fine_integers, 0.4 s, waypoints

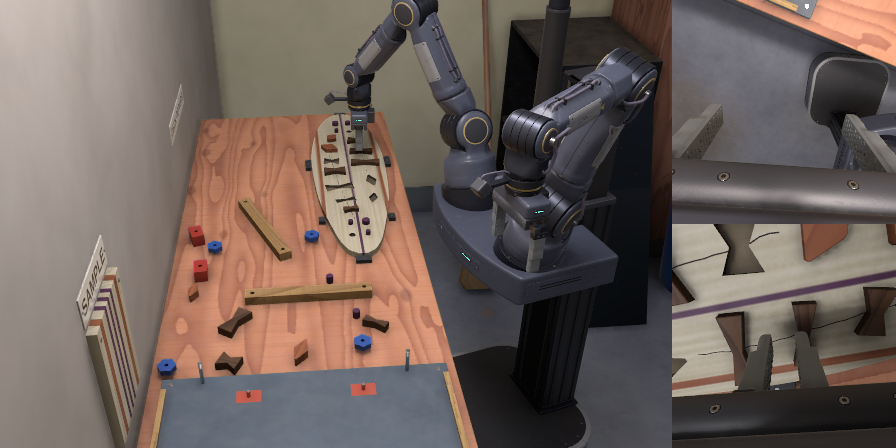R 244 -509 56, 0 -1 -100, -36 -93 1, 20. L 299 433 309, 0 0 -100, 0 -100 0, 110. Base. Camera 946 1376 1080, -26 -80 -54, -95 33 -2
24438,-50932,5559,30818,-5672,11,2018,29890,43294,30906,31415,-1,-32,11000,0,0,0

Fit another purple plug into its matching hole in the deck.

31861,-38575,6950,31267,-2358,11,3218,29885,43350,30873,31409,-1,-32,11000,-6,8,0
